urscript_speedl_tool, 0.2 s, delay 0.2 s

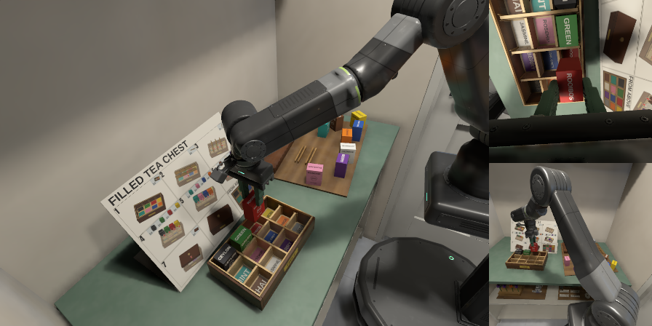R -36 509 470, 1 100 1, -80 0 60, 33. Base. Camera 667, -7 64 77, 99 11 0

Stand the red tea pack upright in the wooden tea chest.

speedl(in_tool([-0.001, 0.002, 0.001, 0.00, 0.00, 0.00]), a=5)
rq_move(253)
set_base([0.000, 0.000, 0.00])
